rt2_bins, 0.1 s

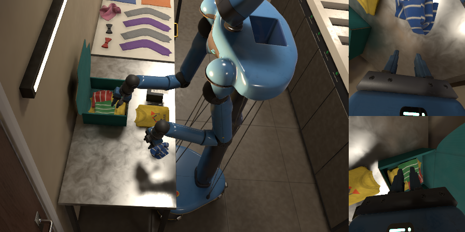R 534 -50 201, 41 0 -91, 91 0 41, 19. L 330 171 168, 23 -19 -95, -50 82 -29, 43. Base. Camera 388 1124 1653, -11 -61 -79, -99 0 13

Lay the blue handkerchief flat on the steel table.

0 128 128 128 128 128 128 204 123 128 124 136 128 116 138 128 128 128
